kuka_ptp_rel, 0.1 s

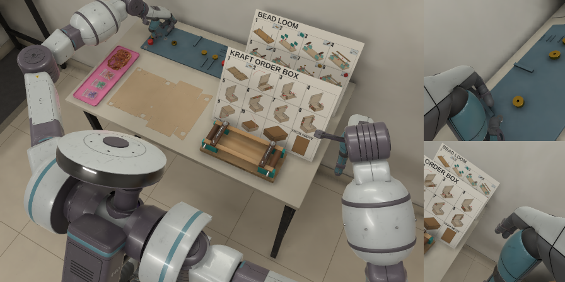R joints 120 90 -41 120 -87 94 -150, 546 -478 1127, 0 1 -100, 100 0 0, 119, tips 21 -14 152, 30 130 154, 6 130 155. L joints 133 52 -100 67 100 -50 -8, 965 426 840, 0 0 -100, -93 36 0, 13, tips 25 -35 134, 26 -82 135, 9 -54 93. Torso joints 252. Base. Camera -93 -442 2068, 45 28 -85, 47 -88 -5

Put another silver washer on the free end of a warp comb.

R: PTP_REL {A1 0.08, A2 -0.14, A3 0.08, A4 -0.06, A5 -0.03, A6 0.17, A7 0.03}
L: PTP_REL {A1 -0.16, A2 -0.08, A3 0.36, A4 -0.26, A5 -0.12, A6 -0.21, A7 0.00}
L: GRIP(13.0)
